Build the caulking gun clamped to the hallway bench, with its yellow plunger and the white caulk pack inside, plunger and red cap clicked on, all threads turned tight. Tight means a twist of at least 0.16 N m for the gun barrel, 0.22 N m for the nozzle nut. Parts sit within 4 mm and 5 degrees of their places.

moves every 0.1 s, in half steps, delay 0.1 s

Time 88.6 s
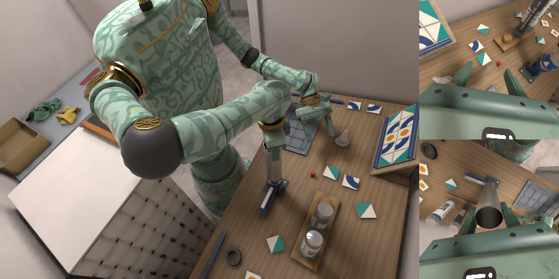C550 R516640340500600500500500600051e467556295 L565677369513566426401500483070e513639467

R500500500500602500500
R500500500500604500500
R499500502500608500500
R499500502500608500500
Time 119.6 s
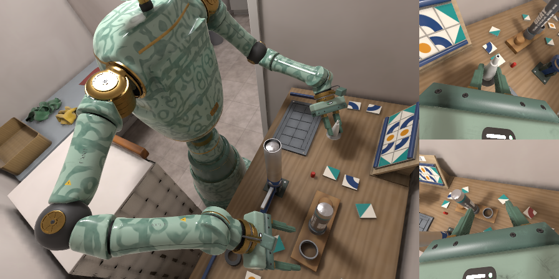C550 R517646274575566493490500400071e409582278 L577678373510563423401500487024e521635466

L432424466497542501500
L431426468499542502500
L432426470500540500500
L429424471500540500500
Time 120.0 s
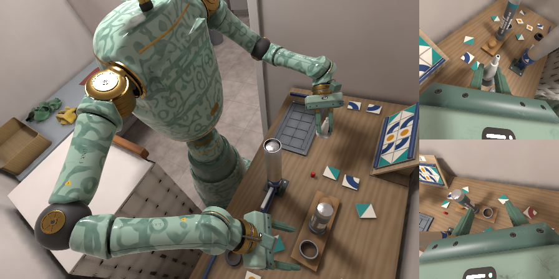C550 R517646274575566493490500400071e409582278 L563662366488563423401500516024e525631466

L429426471499540502500
L429426471499540502500
L428426468500542500500
L429426467500542500500
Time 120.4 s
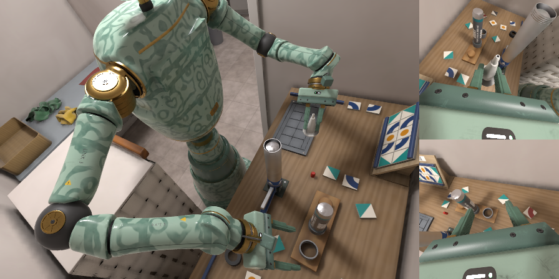C550 R517646274575566493490500400071e409582278 L549647360467563429409500542024e531626462

L429426467500542500500
L429428467499540502500
L434432467499538502500
L441438471500534500500e512466438
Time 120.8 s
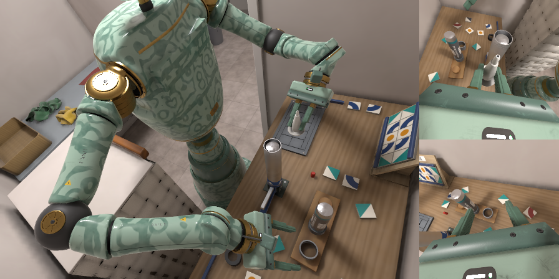C550 R517646274575566493490500400071e409582278 L534633353448563442425500566024e538618452

L456452477498526499500
L471470486498516499500
L485484494499508502500
hold
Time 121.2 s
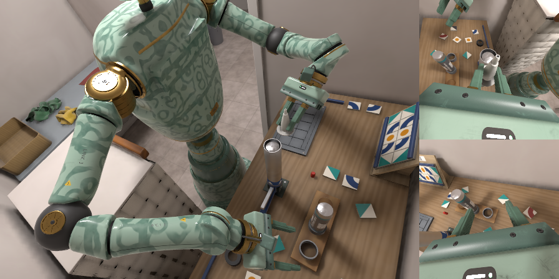C550 R517646274575566493490500400071e409582278 L526624348440563451437501578024e540613442

hold
hold
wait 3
L492500493
L482500483
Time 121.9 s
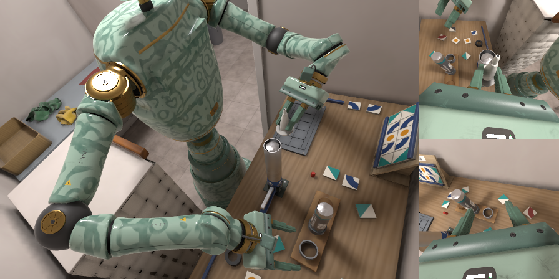C550 R517646274575566493490500400071e409582278 L526624348439562451437500578024e540612441

L468498471
L461498464
L459500463
L463504468
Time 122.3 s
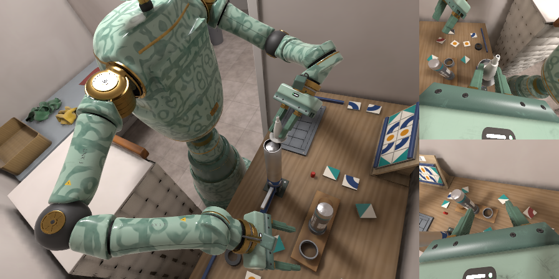C550 R517646274575566493490500400071e409582278 L519624342439563451438500578024e538612436

L477512480
L491516492
L498518499
L499514502
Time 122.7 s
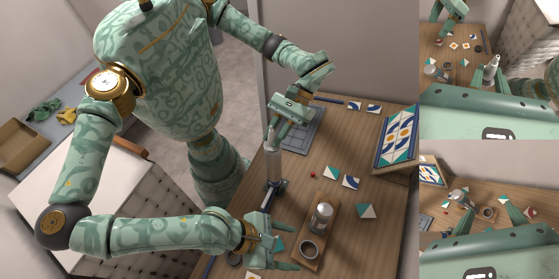C550 R517646274575566493490500400071e409582278 L515627338439562451437500578024e535613432

L499508502
hold
hold
L499502502501500498528
L499500502
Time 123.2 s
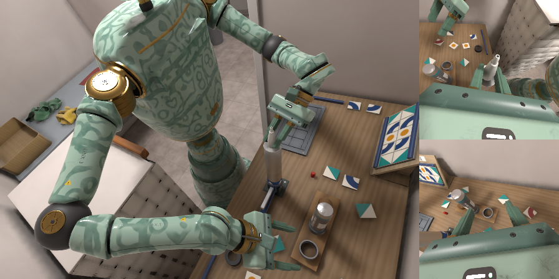C550 R517646274575566493490500400071e409582278 L515628338439562451437500578024e535614433

hold
hold
L500498500
hold
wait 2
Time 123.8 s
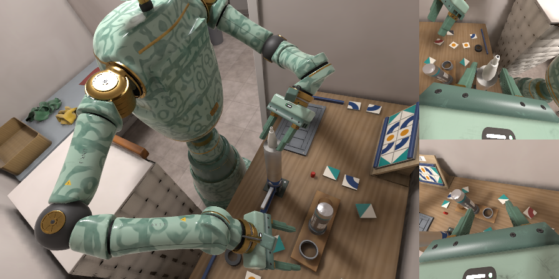C550 R517646274575566493490500400071e409582278 L515628338439563451437500578052e535614432

R490510501500498504500 L508494509
R480522502500498512503 L520488518e507498511
R463542504501498519500 L535480531e515492522
R448560507502496529504 L542478543500498500503e521492535
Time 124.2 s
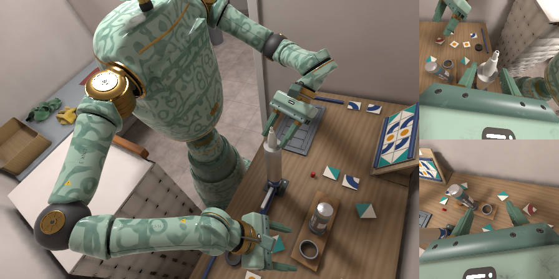C550 R515649274571570494491500400074e409582278 L517626340439563451437500578052e536614434

R435572505502494533500 L526506556500490500500e511516562
R434572504503494536504 L498542564500482500503e490546582
R428572501503494536500 L476570562500478500500e470564589
R425572499502492538503 L464582555501476498506e454566584
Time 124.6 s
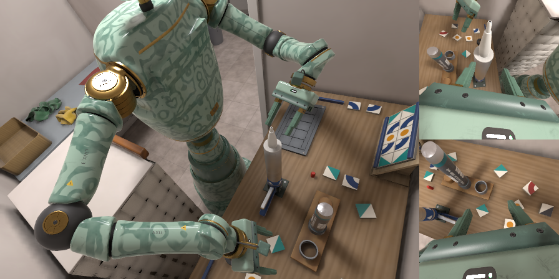C550 R501664275553585497495500400080e409582278 L521630352445563446430501572058e537617446

R425570499502492538500 L461586549503476499500e444562578
R427568500500494537500 L463588545503476499504e437558574
R425570506500494537500 L463592545502474501500
R428566514500494537500 L463590545500474500500
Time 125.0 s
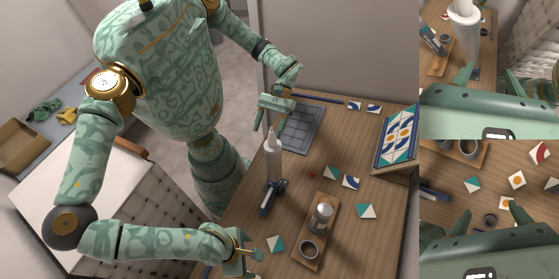C550 R485679275528596500501500400083e411583278 L513649362456564437418500558068e526631463

R430562518499494534500 L459586548501476498500
R436558516498494531500 L455584550503476499500
R451542513498496524500 L455576550503476499500
R470526508498498515500 L457566547503478499500
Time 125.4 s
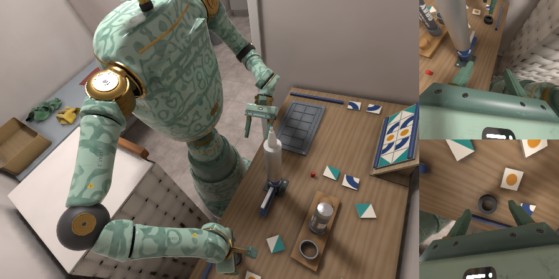C550 R471693278505600500505500400083e415587279 L504667373468565431409500542068e509639479

R486512504 L470548536500484500500e432508542
R495504501501500503500 L481530521500490500500e454504524
L491514508
L498504503
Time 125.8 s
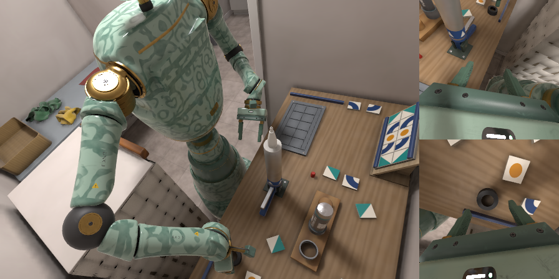C550 R468695279500600500506500400083e417589279 L498676379475565428405500532068e495641488

hold
hold
hold
R502510504
R503522506
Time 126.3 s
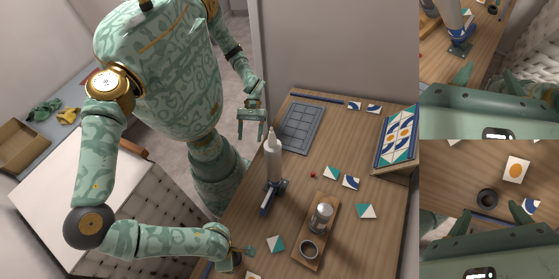C550 R469695279500600500506500400083e417589279 L498677379475566429405500533068e495641489

R503538506
R501546505
R501542503
R499530502500500500464
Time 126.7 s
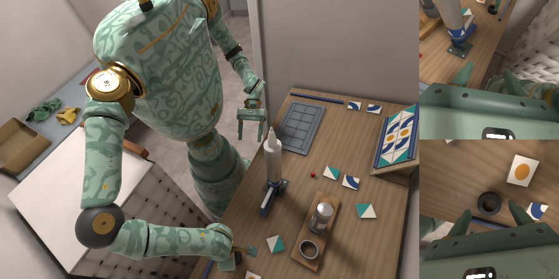C550 R469702280500600500506500400083e421593280 L499677379475566429405500533068e495641489

R500516500
R500508500
hold
hold
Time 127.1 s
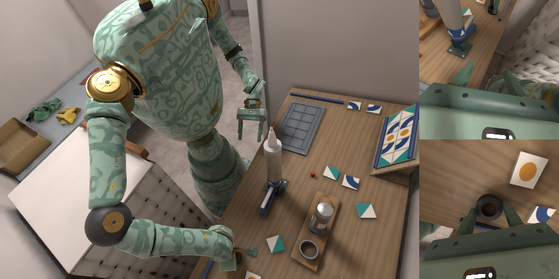C550 R469706280500600500506500400058e423596281 L498677380475566429405500533068e495641489

R500494500498496499500e502490497
R502478501498488499500
R504450505500480500500
R508430514502472501500
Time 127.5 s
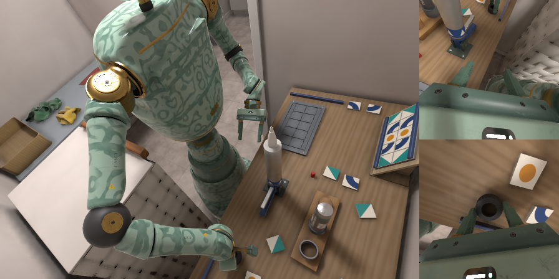C550 R470704280500600500509499400058e423594281 L499677379475566429405500533068e495641489

R517418526500468500500
R527414538499466502500
R532412546501464503500
R537410549502464501500
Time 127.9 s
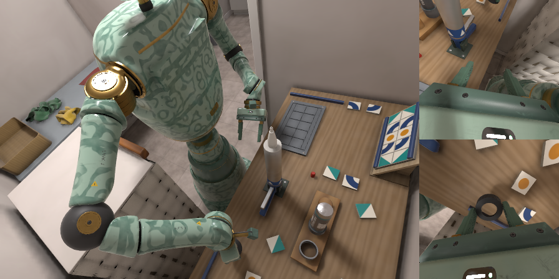C550 R473688285501600499531499405058e419585278 L498677379475566429405500533068e495641489

R539412548502464501500
R540414546500464500500
R543414545500464500500e532460497
R546414545501464503500e538460498
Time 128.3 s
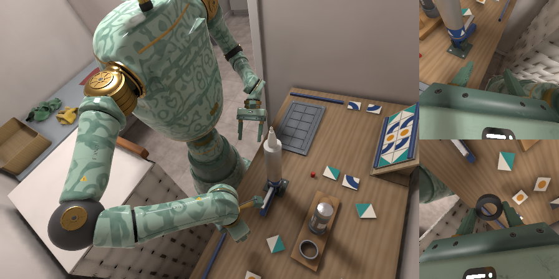C550 R481669295501600499555499417058e421578277 L498677379475566429405500533068e495641489

R549412544501464503500e541460500
R549414544502464501500
R547414543500464500500
R547414543500464500500
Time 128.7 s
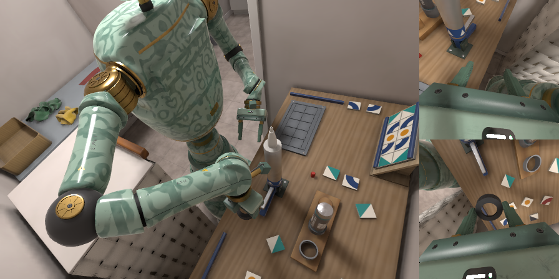C550 R491651304500600500576500434058e429570277 L498677379475566429405500533068e495641489

R546414545502466501500
R546416545502466501500
R548416546500464500500
R547416547500464500500
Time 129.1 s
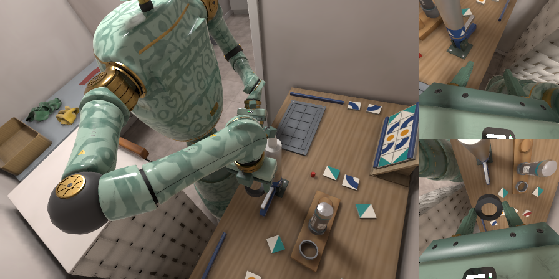C550 R500633313500600500590500456058e439561280 L499677379475566429405500533068e495641489

R545416551500464500500
R542416552500464500500
R538422550500466500500
R534434542502472501500
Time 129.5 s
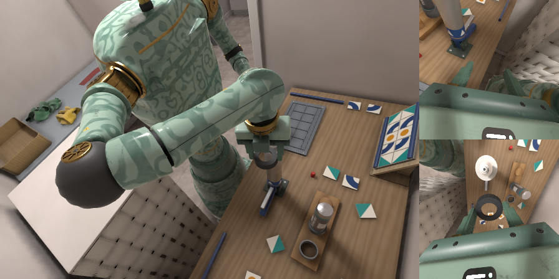C550 R510615323500600499598500482058e450550285 L499677379475566429405500533068e495641489

R525452533503480499500
R516470521501486498500
R507486508
hold
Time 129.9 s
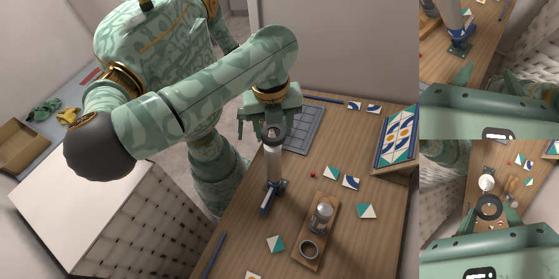C550 R515605330500600500600500498058e455544290 L499677379475566429405500533068e495641489

hold
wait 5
R499500511
R498500524
R498502540
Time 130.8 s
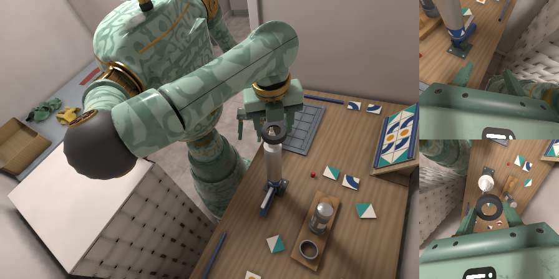C550 R516604331500600500600500498058e456544291 L499677379475566429405500533068e495641489

R498506547
R499518534
R500530516
R499544502 L498500499
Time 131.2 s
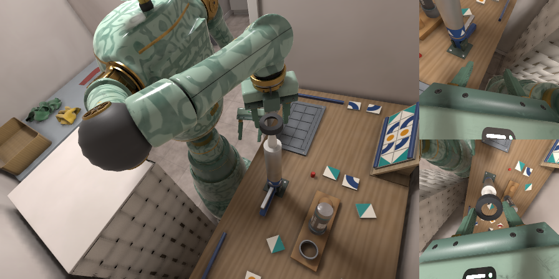C550 R515606339500600499600500499058e460545293 L499677380475566429405500533068e495641489

R498556499
R500564500
R499564502
R500556500
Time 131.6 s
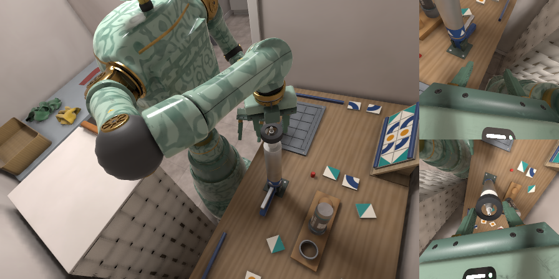C550 R515618340500600500600500498058e462551292 L498677379475566429405500533068e495641489

R498544499
R498530499
R499518502
R499508502
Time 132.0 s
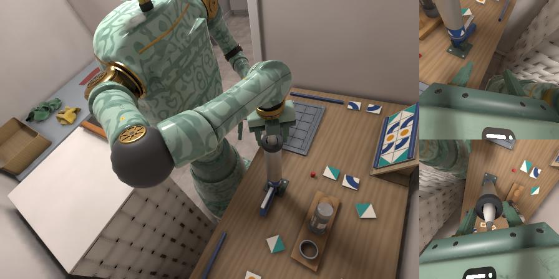C550 R515628340500600500600500499058e464556292 L498677379475566429405500533068e495641489

R500502500
hold
hold
R500502500
R500506500500502500500
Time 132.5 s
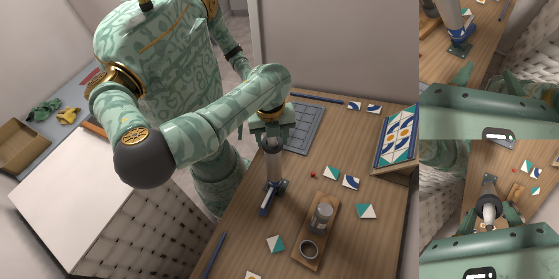C550 R515629340500600500600500499058e464557292 L498677379475566429405500533068e495641489

R499506502500516500500
R500504500500538500500
R500504500500568500500
R500504500500592500500
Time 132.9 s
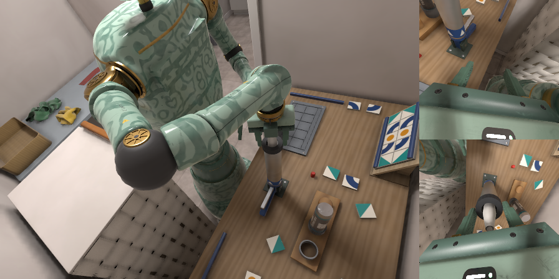C550 R515629340500600500598500480058e464558292 L498677379475566429405500533068e495641489

R500504500500606500500
R500504500500612500500
R500504500500612500500
R498504499500612500500
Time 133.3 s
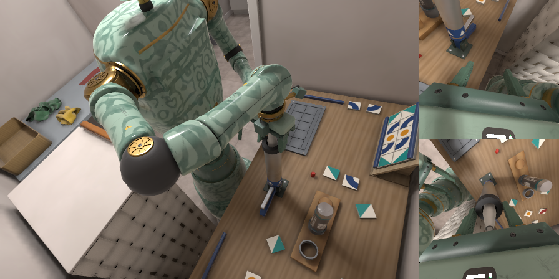C550 R515630340500600500557500418058e464562291 L498677379475566429405500533068e495641489

R498504499501610498500
R498504499500612500500
R498504499500610500500
R498504499500612500500
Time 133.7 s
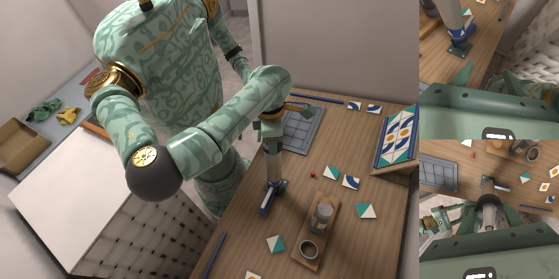C550 R515630340500600500481500402058e463566290 L498677379475566429405500533068e495641489

R498504499500612500500
R497504501500612500500
R497504501500614500500
R497504501500614500500
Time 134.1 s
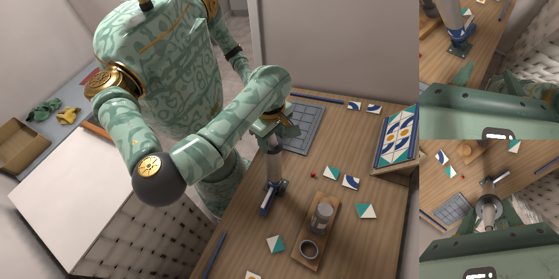C550 R515630340500600500416500446058e463571290 L498677379475566429405500533068e495641489

R497504501500612500500
R497504501500610500500
R497504501500610500500
R497504501500612500500
